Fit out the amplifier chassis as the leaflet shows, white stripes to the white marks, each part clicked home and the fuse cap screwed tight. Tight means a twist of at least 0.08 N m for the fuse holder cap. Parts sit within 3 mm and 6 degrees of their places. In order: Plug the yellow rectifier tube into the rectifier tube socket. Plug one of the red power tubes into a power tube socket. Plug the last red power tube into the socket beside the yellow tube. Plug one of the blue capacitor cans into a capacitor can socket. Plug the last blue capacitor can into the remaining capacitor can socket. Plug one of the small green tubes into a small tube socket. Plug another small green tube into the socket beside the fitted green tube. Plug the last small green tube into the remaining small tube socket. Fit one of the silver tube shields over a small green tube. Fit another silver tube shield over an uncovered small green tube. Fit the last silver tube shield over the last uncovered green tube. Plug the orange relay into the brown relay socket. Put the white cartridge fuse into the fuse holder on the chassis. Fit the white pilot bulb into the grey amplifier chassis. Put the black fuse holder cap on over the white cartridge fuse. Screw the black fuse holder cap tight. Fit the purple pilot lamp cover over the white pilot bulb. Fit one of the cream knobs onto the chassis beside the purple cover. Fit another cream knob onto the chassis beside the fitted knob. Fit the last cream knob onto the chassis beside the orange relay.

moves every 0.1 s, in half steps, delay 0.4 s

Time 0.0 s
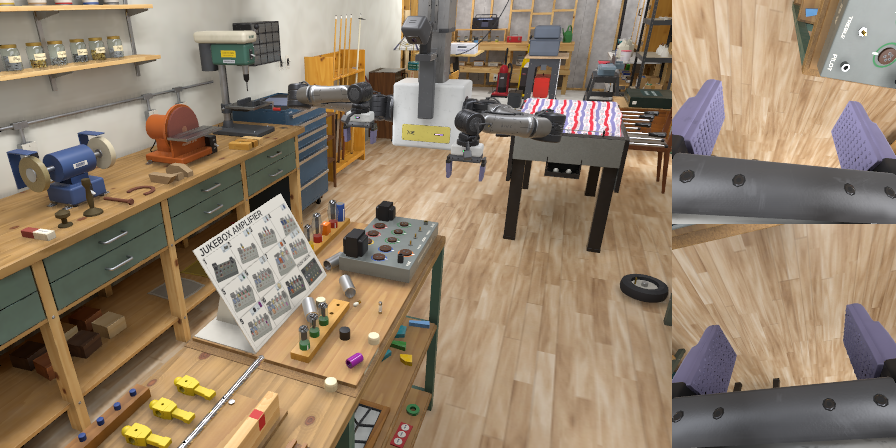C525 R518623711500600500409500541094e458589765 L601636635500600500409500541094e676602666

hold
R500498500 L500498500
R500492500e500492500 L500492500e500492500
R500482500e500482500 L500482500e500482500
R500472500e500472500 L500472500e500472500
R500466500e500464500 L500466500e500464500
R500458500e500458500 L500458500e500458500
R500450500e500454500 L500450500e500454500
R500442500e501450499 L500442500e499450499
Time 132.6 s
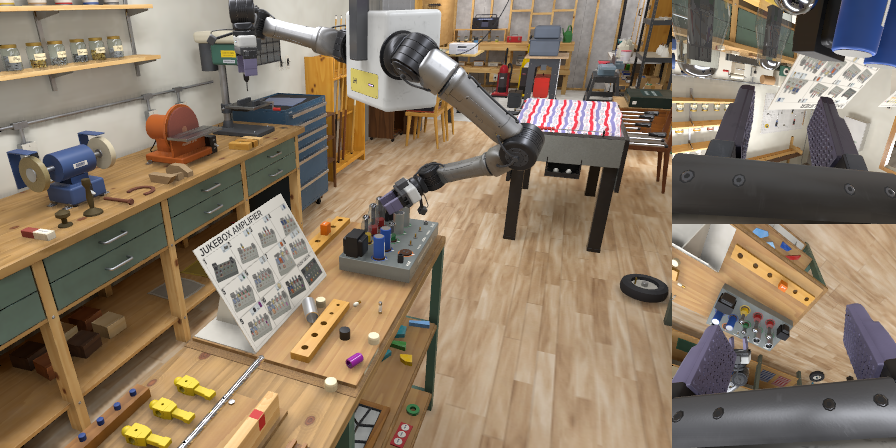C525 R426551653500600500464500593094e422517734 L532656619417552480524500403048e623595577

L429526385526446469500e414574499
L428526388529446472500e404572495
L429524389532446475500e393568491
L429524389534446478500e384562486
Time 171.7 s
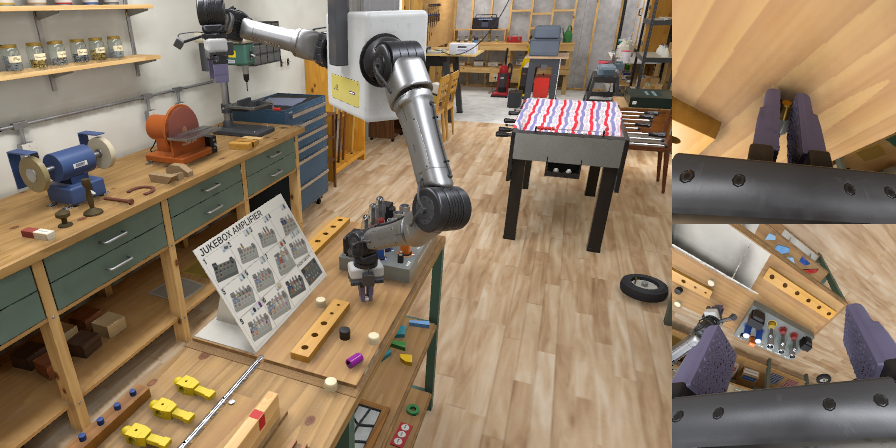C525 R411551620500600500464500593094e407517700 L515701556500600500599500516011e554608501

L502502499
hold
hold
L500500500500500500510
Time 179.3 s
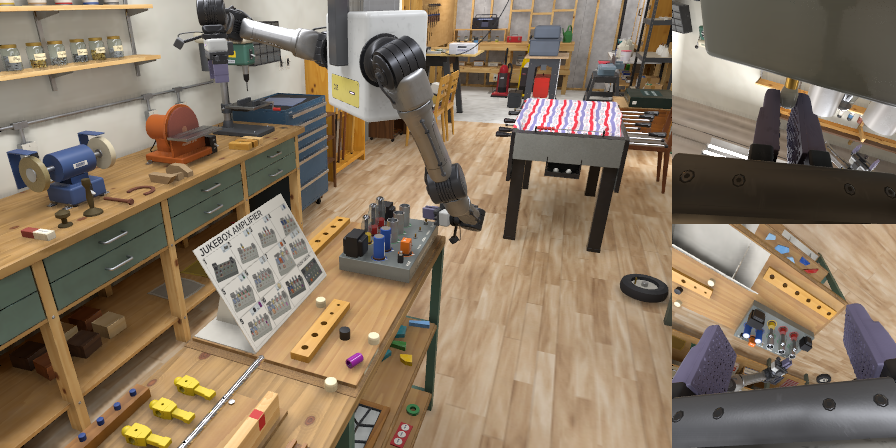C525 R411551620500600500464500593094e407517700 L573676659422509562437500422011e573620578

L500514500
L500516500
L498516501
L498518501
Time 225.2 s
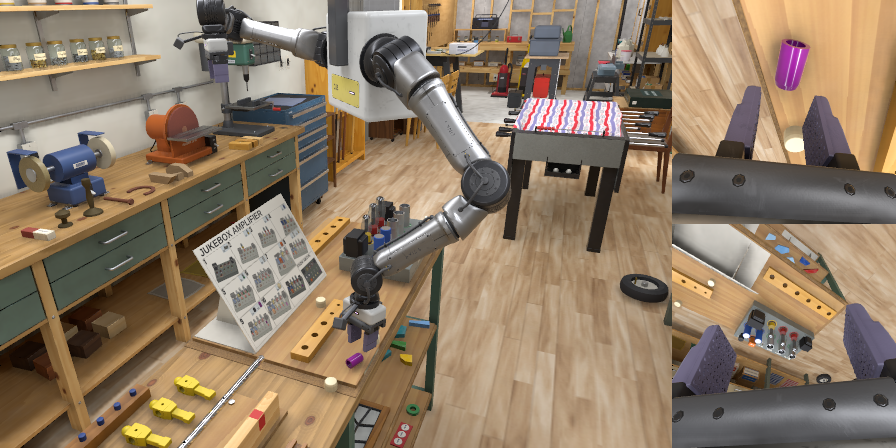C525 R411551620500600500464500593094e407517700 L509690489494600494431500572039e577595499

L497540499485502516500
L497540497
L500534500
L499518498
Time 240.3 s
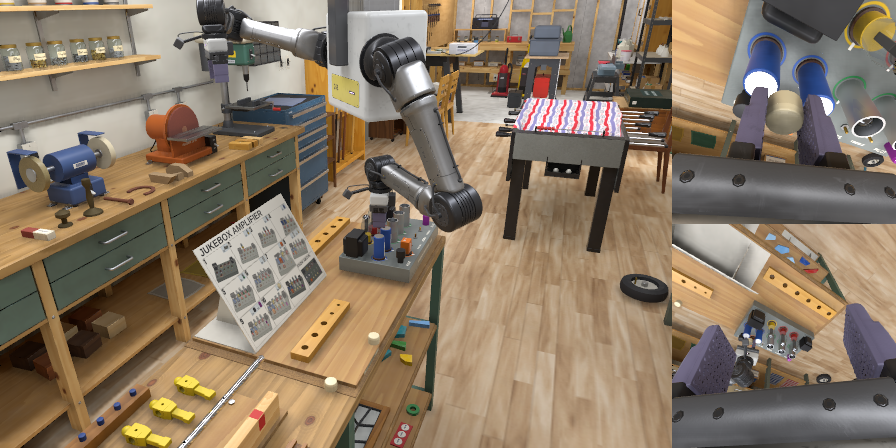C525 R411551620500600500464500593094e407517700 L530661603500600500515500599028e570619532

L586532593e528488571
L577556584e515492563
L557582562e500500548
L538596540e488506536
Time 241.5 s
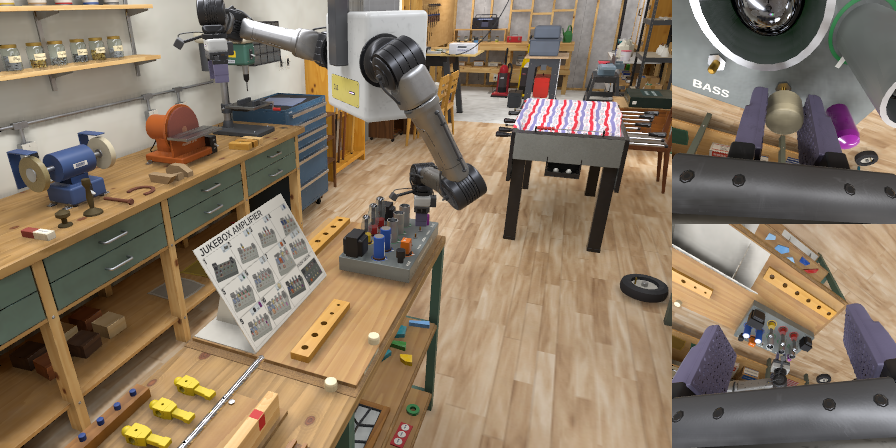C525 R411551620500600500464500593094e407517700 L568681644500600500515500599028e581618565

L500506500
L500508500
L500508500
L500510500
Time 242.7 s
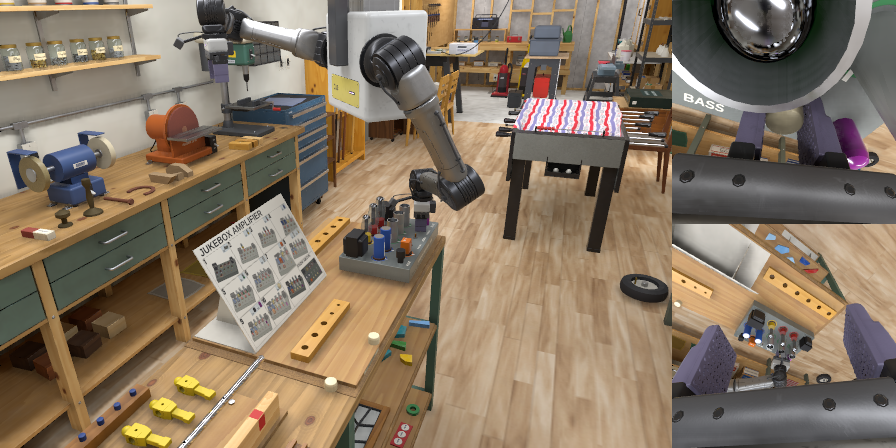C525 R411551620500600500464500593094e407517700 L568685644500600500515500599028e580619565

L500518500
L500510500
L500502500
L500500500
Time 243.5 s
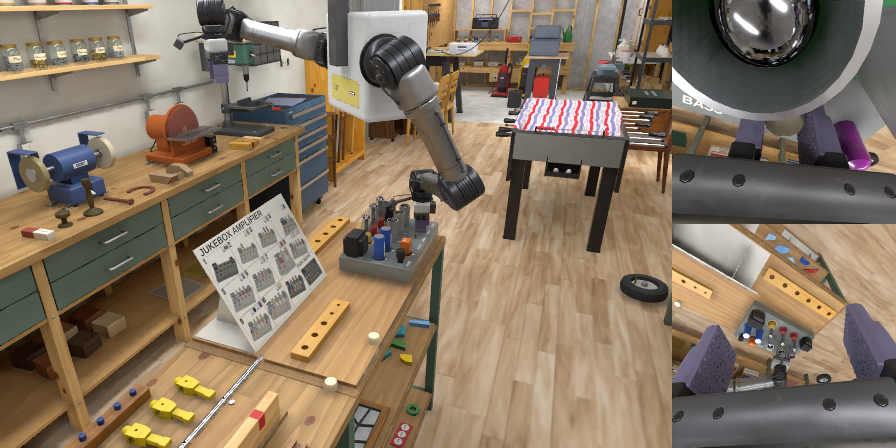C525 R411551620500600500464500593094e407517700 L568686644500600500515500599028e580619566

hold
hold
L500494500500500500513
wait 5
L500494500
L500478500
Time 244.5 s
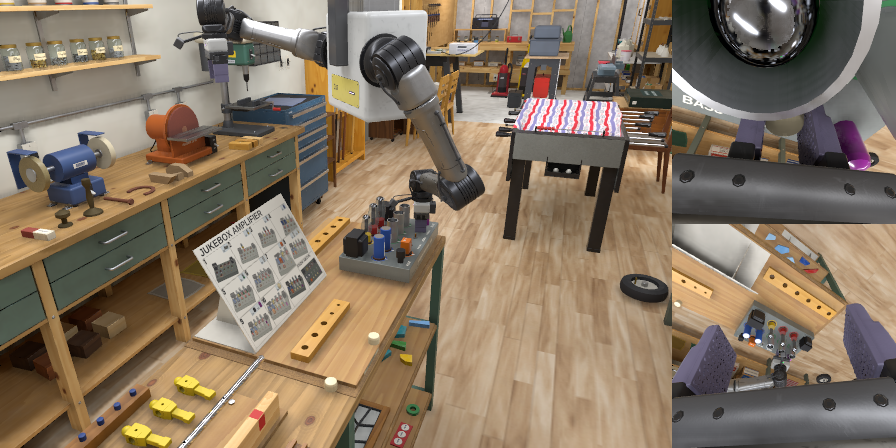C525 R411551620500600500464500593094e407517700 L568686644500600500515500599033e580619566

L499454492500498500503e509496485
L493434479500492500500e516492473
L481432449500488500500e519490450
L469444411500482500500e518488419
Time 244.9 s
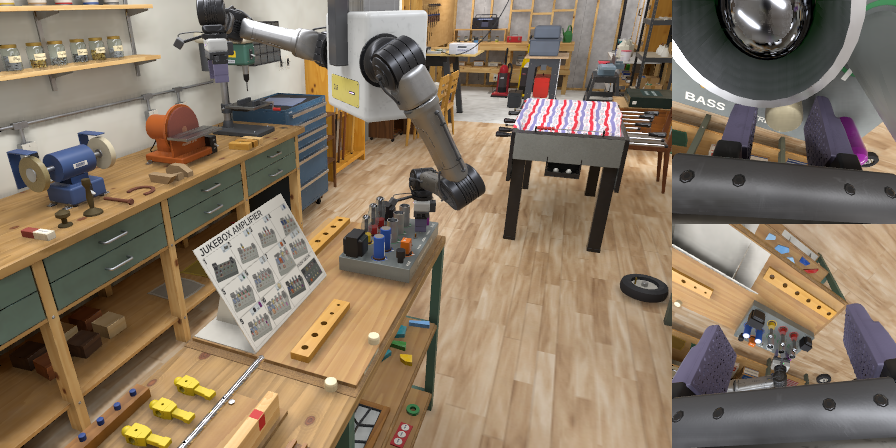C525 R411551620500600500464500593094e407517700 L568684644500600500515500599041e580619565

L456464379498480501500e510486395
L451482366498480501500e501482385
L451498366498480501500e494478384
L450508365498480501500e488472385
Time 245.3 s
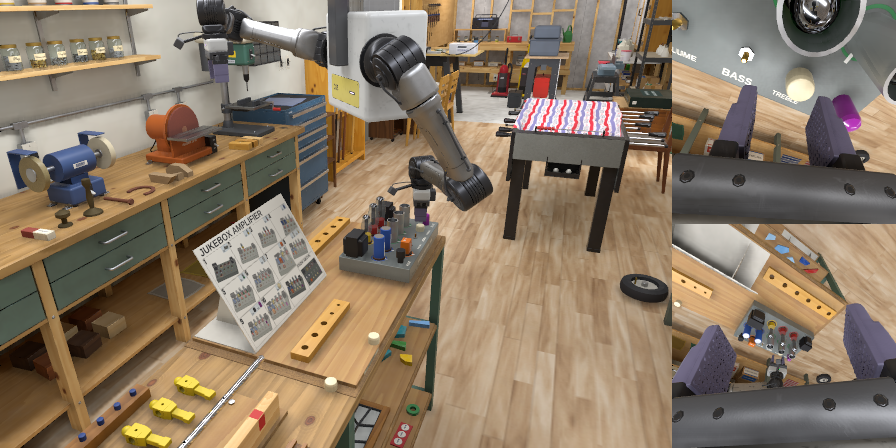C525 R411551620500600500464500593094e407517700 L565672637500600501509499600044e584617560

L450512365498480501500e484466387
L451512366500480500500e481460390
L452514368500478500500e478454394
L451514366500480500500
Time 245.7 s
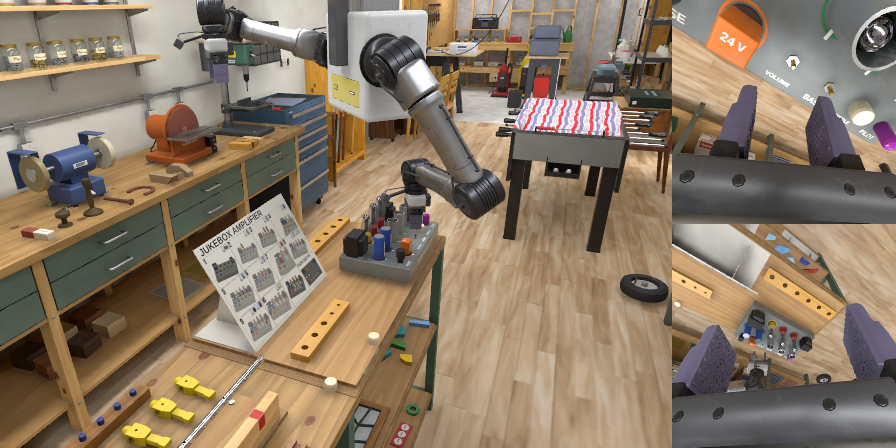C525 R411551620500600500464500593094e407517700 L555669607500600500493500600044e584612531

L452514368500480500500
L452514368500480500500
L452514368498480501500
L452514368498480501500
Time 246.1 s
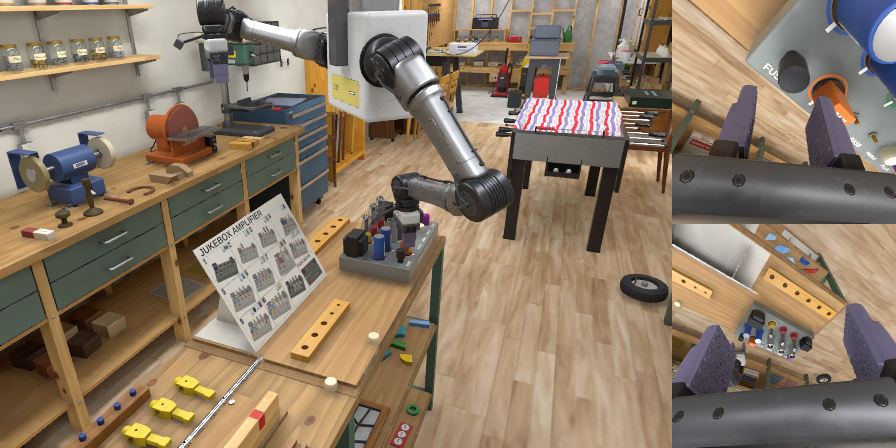C525 R411551620500600500464500593094e407517700 L546671583500600500480500598044e581605514

L453514367500480500500
L452516368500480500500e468438440
L452520370500480500500e469446450
L453528372500480500500
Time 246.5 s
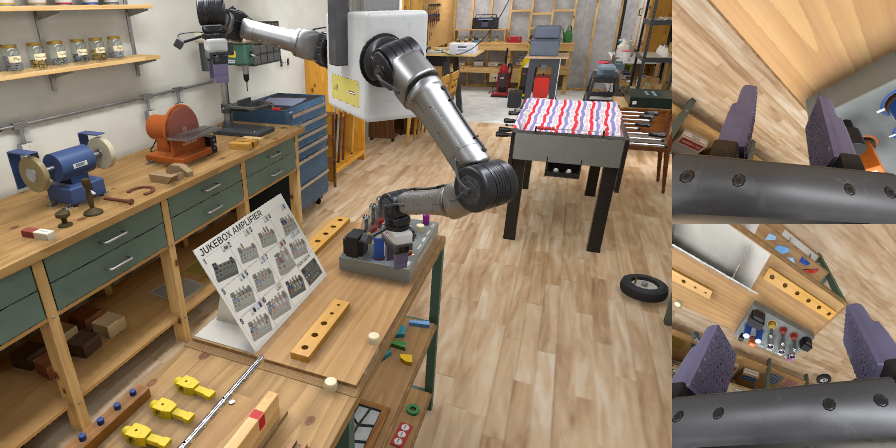C525 R411551620500600500464500593094e407517700 L536674555500600500466500594044e576593496

L457538377500480500500
L459552389498482501500
L470556419498484501500
L483550457501488502500
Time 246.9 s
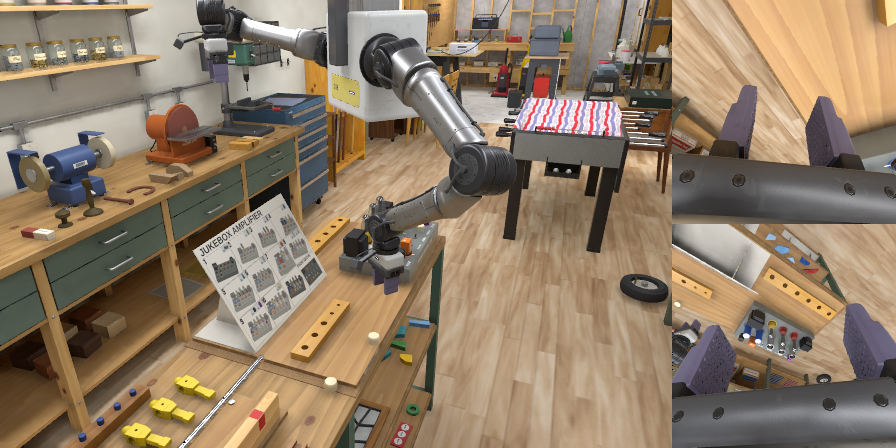C525 R411551620500600500464500593094e407517700 L526678528501600500453500588044e569580484

L494534483
hold
hold
hold
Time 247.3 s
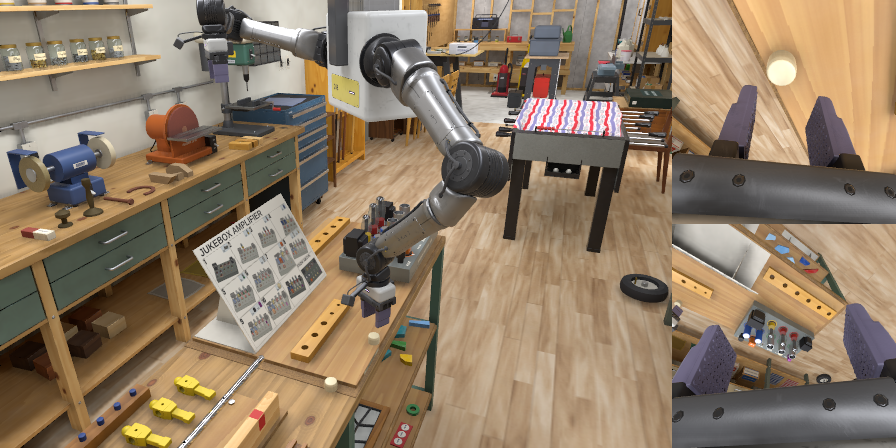C525 R411551620500600500464500593094e407517700 L518688508500600500442500581044e565579481

hold
L500520500
L498540501
L499550503
L499542503
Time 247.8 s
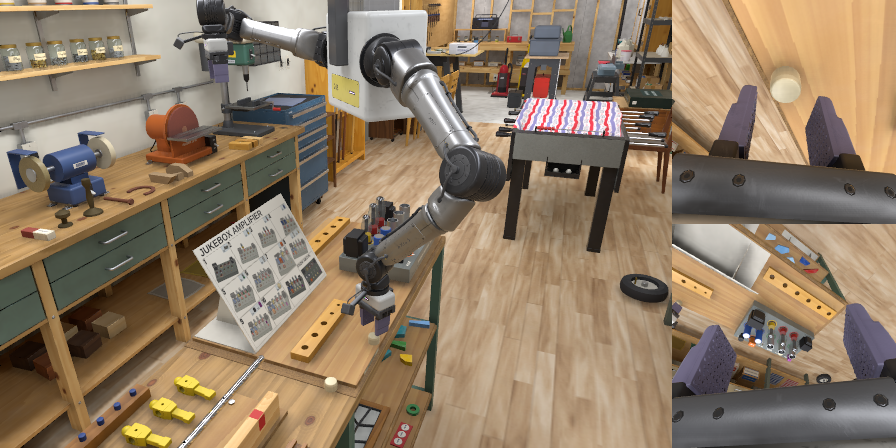C525 R411551620500600500464500593094e407517700 L518691507500600500441500581044e564582482

L502526499
L500510500
hold
L500500500499500498460
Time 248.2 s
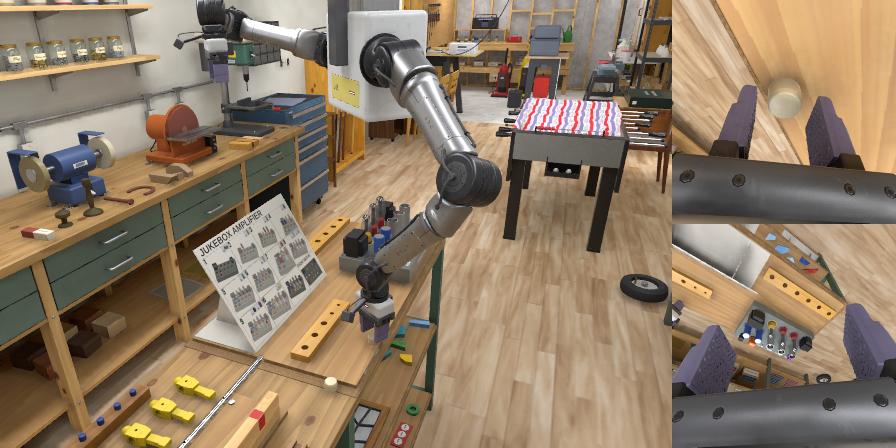C525 R411551620500600500464500593094e407517700 L518698507500600500441499581044e563587485

L500500500499500498460
L500500500500500500460
hold
L500500500500500500460
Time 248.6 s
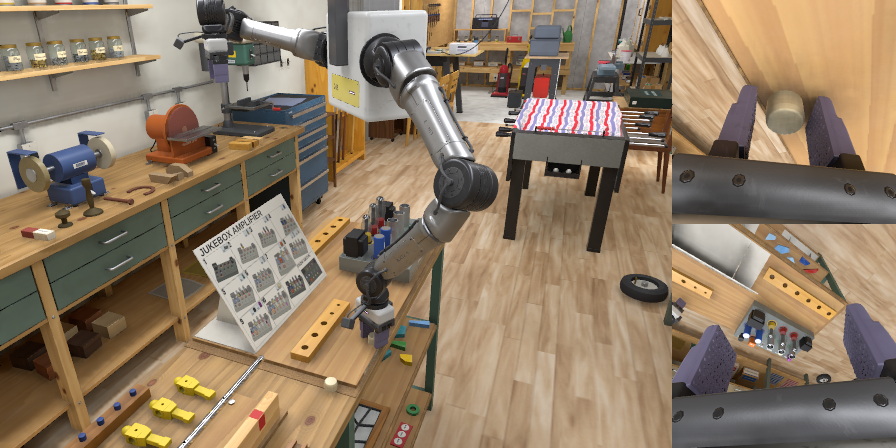C525 R411551620500600500464500593094e407517700 L518701507500600500441500581044e563589486

hold
hold
hold
hold
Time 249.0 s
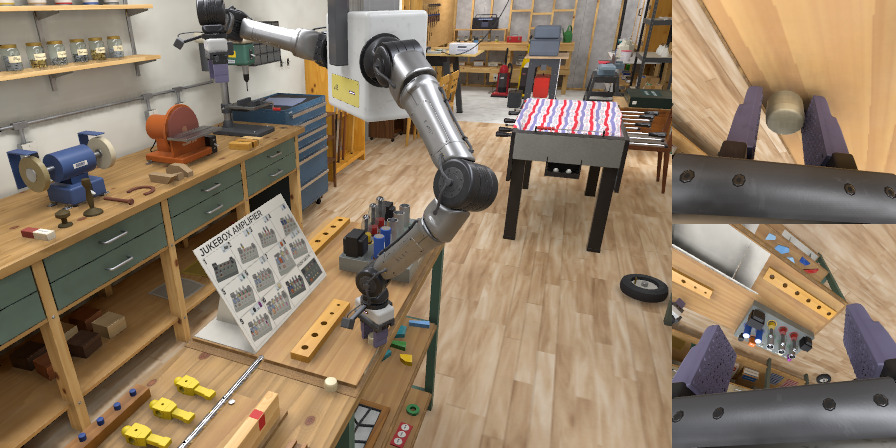C525 R411551620500600500464500593094e407517700 L518701507500600500441500581032e562589487

hold
L501484502
L503464507500504500500
L511440530500510500500
L521428561500514500500
L533432593500518500500
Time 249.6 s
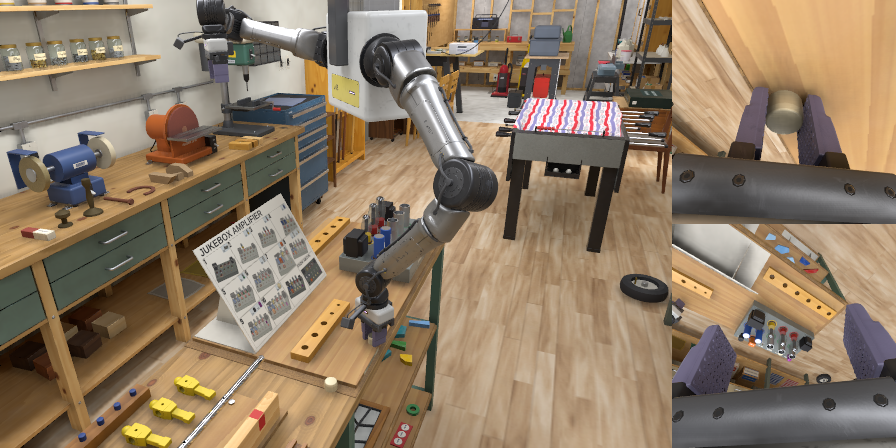C525 R411551620500600500464500593094e407517700 L518701507500600500441500581028e562589487

L542442613500520500500e520496506
L546454626500522500500
L546462631500522500500
L546468631502522499500
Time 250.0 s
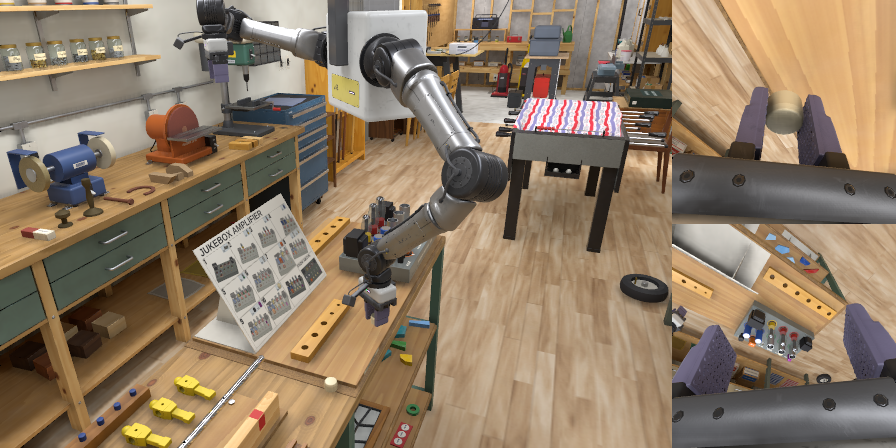C525 R411551620500600500464500593094e407517700 L521688516500600500447500585028e566583484

L546472631502522499500
L545474629500522500500
L546474631500520500500
L546472631500520500500e522560578
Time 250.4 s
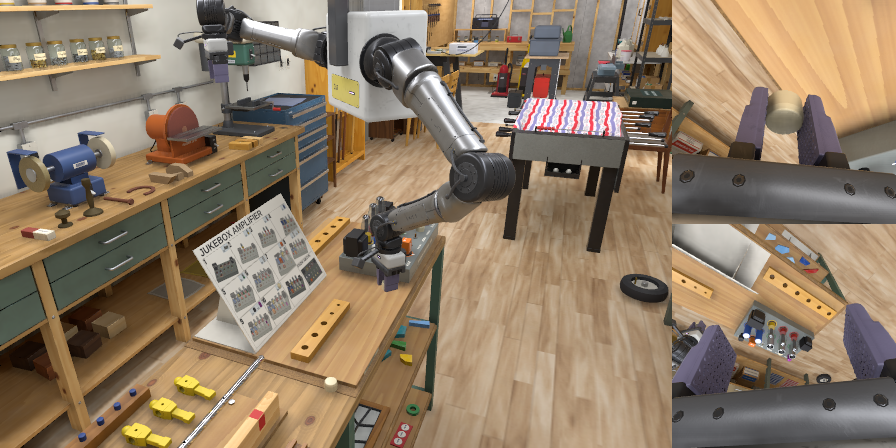C525 R411551620500600500464500593094e407517700 L531678544500600500463500593028e572587489

L546472631500522500500e520558583
L545474629500522500500e521554591
L548476630502520499500e523550599
L548478630500520500500e521546605
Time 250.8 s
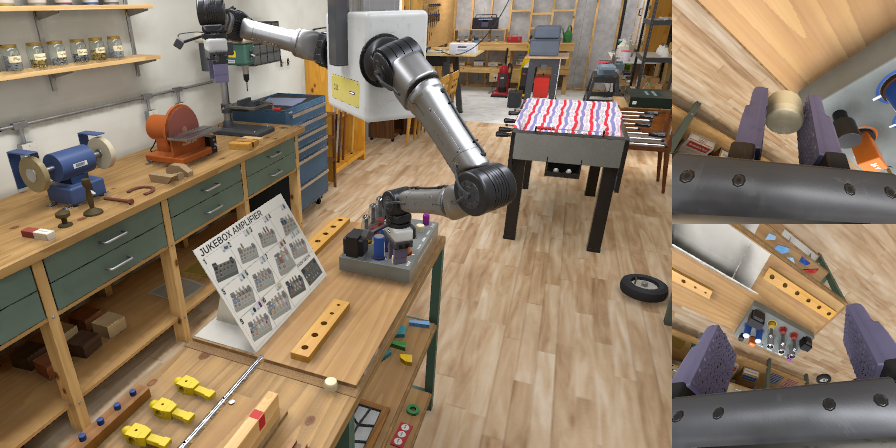C525 R411551620500600500464500593094e407517700 L540673568500600500475500597028e576596499

L546484631500522500500
L547496633502522499500
L544514627501522497500
L540542607500520500500e490526594
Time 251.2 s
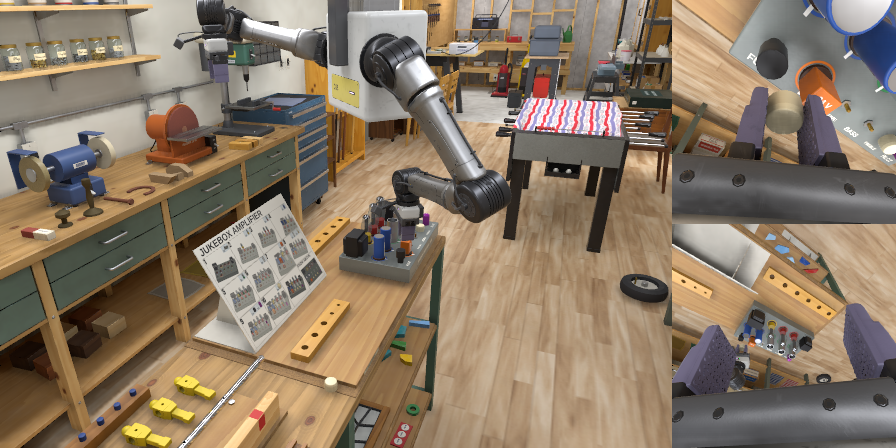C525 R411551620500600500464500593094e407517700 L549668595500600500490500600028e581607518

L529566583500518500500
L517566547502514499500
L508550518502508499500
L503528501502504499500
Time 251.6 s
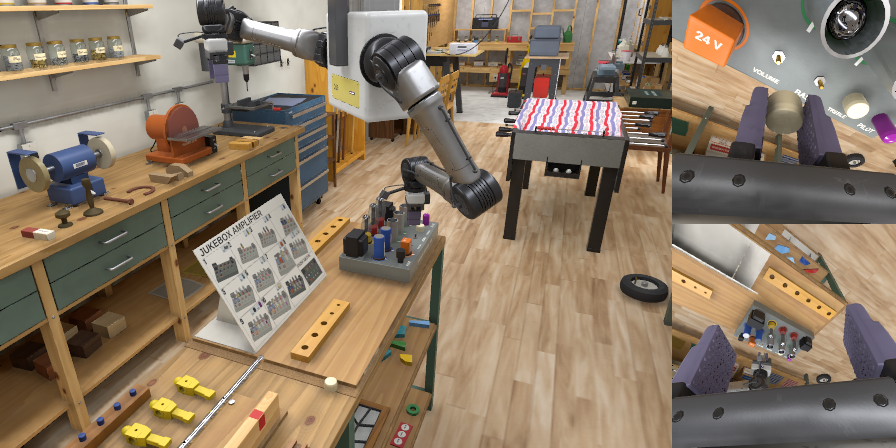C525 R411551620500600500464500593094e407517700 L559670624500600499508501600028e583616546

hold
hold
hold
L499504498
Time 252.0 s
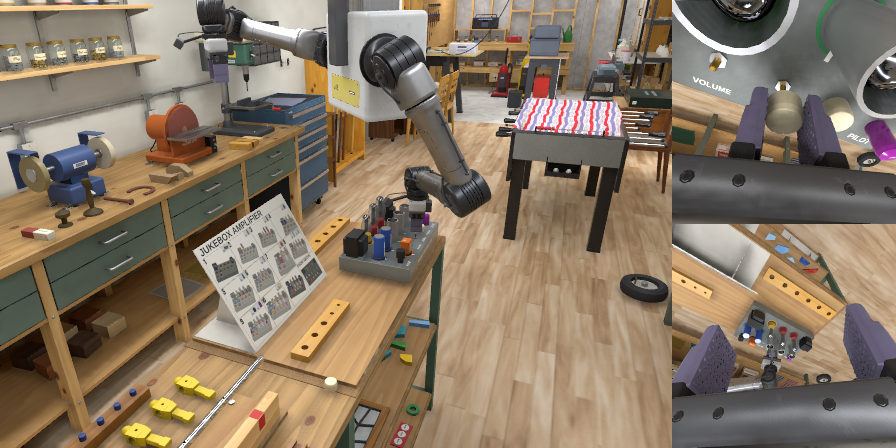C525 R411551620500600500464500593094e407517700 L562680630500600500515500599028e581618552

L499506498
L500508500
L500510500
L500512500
L500514500
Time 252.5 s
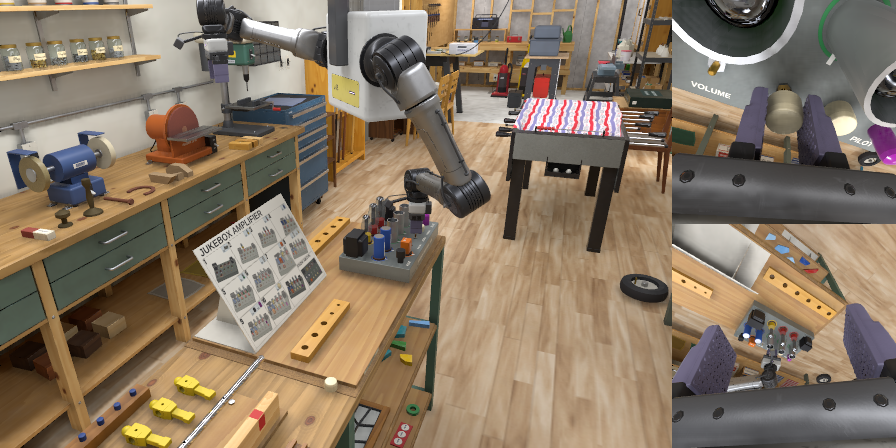C525 R411551620500600500464500593094e407517700 L562681630500600500515500599028e580619552

L500514500
L500514500
L500516500
L500518500
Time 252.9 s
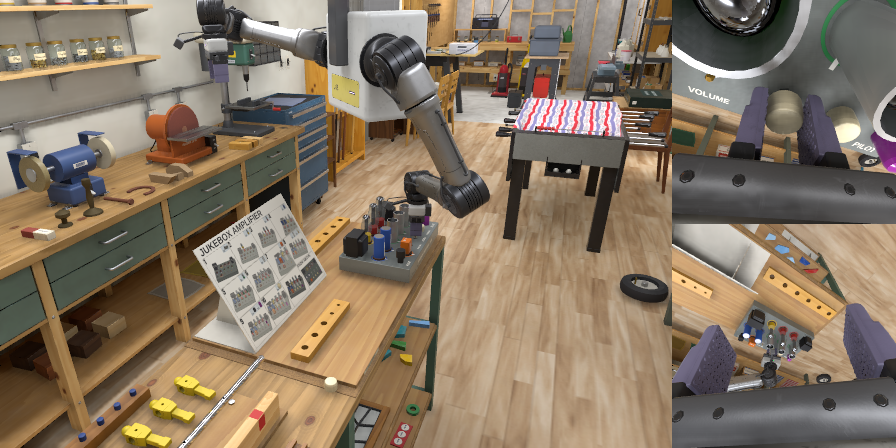C525 R411551620500600500464500593094e407517700 L562683630500600500515500599028e580619552

L500520500
L500522500
hold
hold
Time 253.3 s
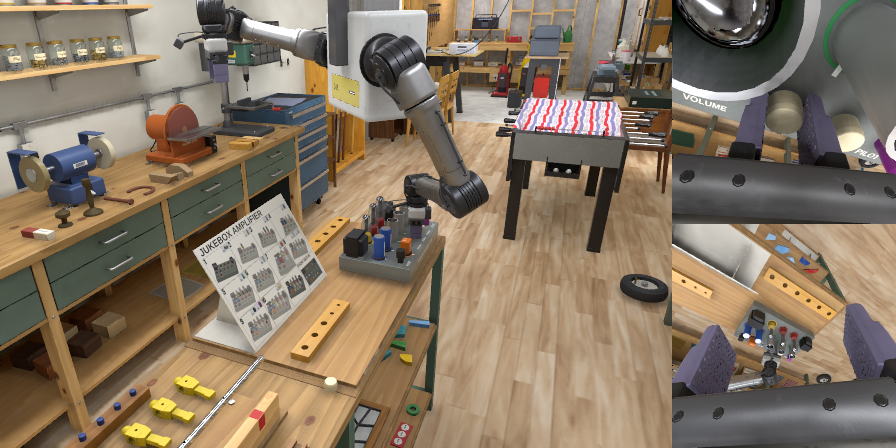C525 R411551619500600500464500593094e407517700 L562685630500600500515500599028e579619553

L500510500
L500502500e495504498
hold
hold
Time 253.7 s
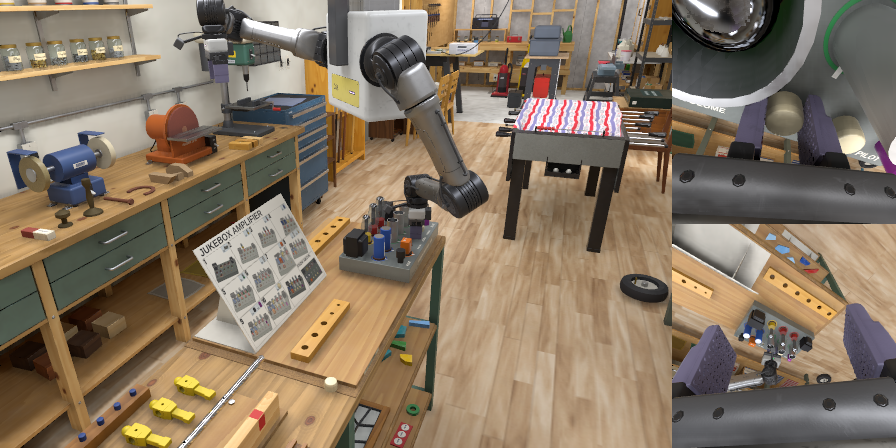C525 R411551619500600500464500593094e407517700 L562686630500600500515500599029e579619553

hold
hold
L500498500
L500496500
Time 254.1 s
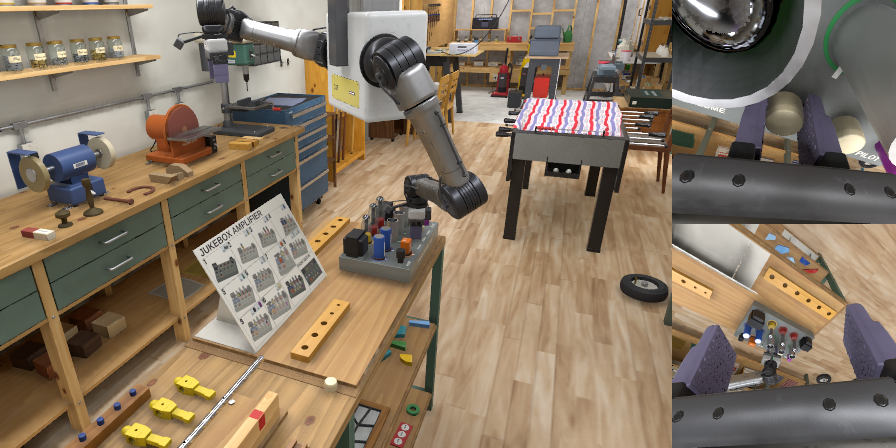C525 R411551620500600500464500593094e407517700 L562686630500600500515500599028e579620552

hold
hold
L500496500498500501513
hold
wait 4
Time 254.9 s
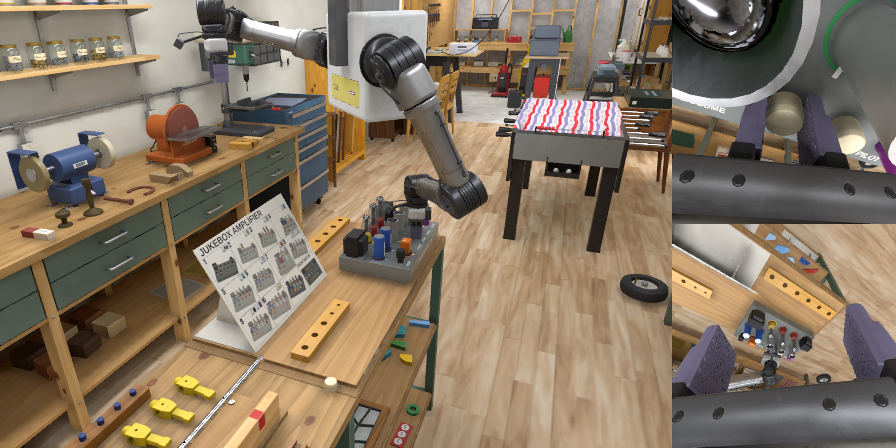C525 R411551620500600500464500593094e407517700 L562686630500600500515500599028e579620553

L500492500
L500476500
L497454493500496500494
L492434477500490500500
L478432446500482500500e517484451
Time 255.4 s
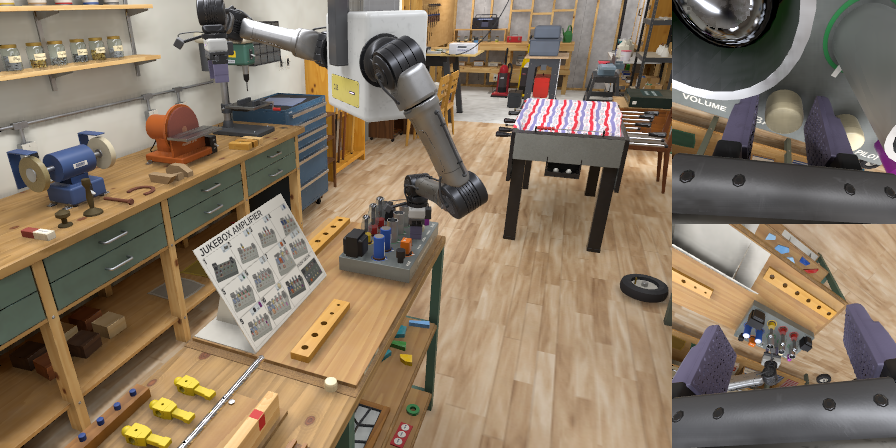C525 R411551620500600500464500593094e407517700 L562685630500600500515500599041e579620553

L462444410500476500500e508482422
L447466382498472501500e501476401
L443486370498472501500e494470395
L443500368500472500500e487468394
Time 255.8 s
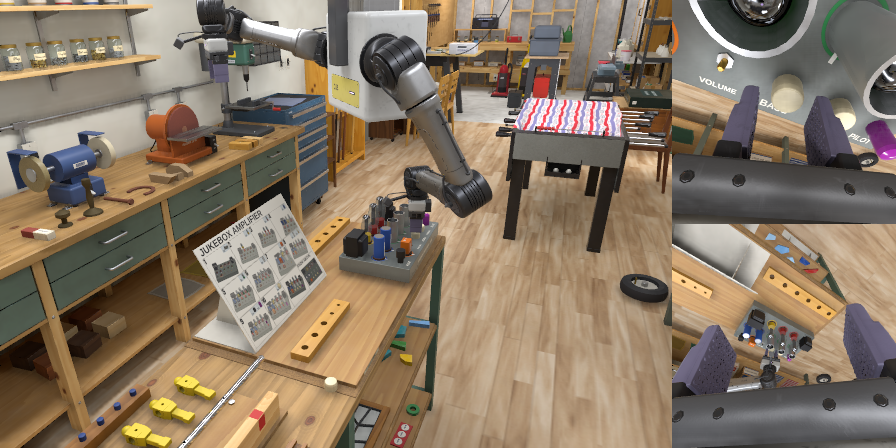C525 R411551620500600500464500593094e407517700 L560675627500600500510500599041e583617547

L442510371500472500500e484464397
L441514369498470501500e482458401
L443514370498470501500e480454406
L443516370500472500500e476450408
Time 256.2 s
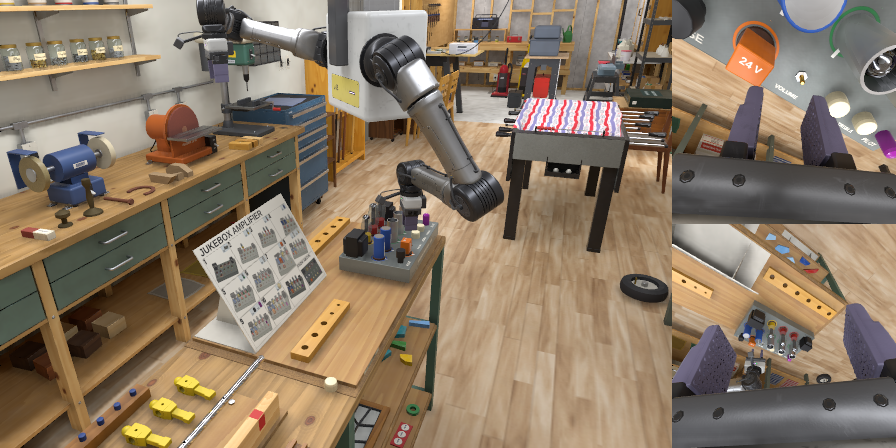C525 R411551620500600500464500593094e407517700 L552668607500600500494500600035e582613532

L444516372500472500500e475446415
L442516371498472501500e474444422
L443516370498472501500
L444516372500472500500
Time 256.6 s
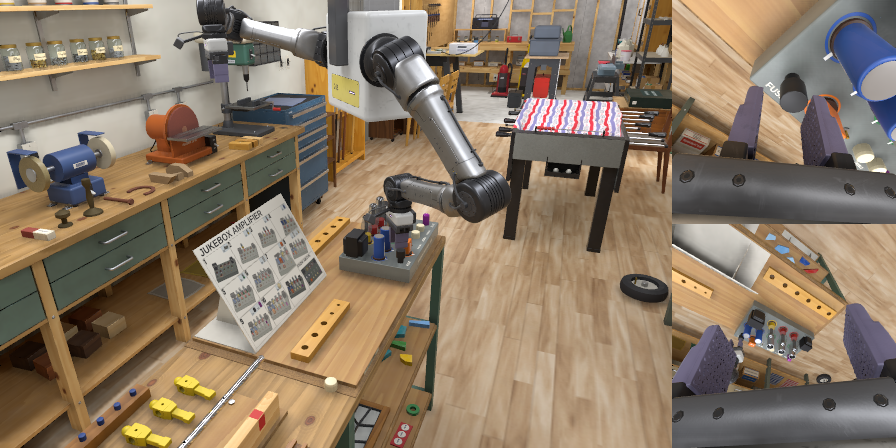C525 R411551620500600500464500593094e407517700 L540671580500600500473500596035e579604511

L444514372500472500500
L442514371500472500500
L444514372500472500500
L444516372500472500500
